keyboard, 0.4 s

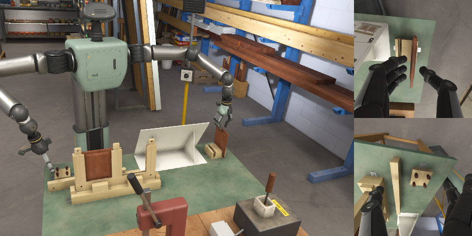R -588 900 1220, 22 96 15, -57 0 82, 126, tips 0 -75 145, 23 103 129, 0 74 146, -23 103 129. L 349 825 1615, 0 100 0, 94 0 35, 27, tips 0 23 145, 23 -22 147, 0 -21 147, -23 -21 147. Base. Camera 1033, 3 44 90, 100 -7 0

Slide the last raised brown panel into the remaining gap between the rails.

L> f33 s1 x5 thumb 0 -4 0 index 0 5 0 middle 0 4 0 ring 0 4 0
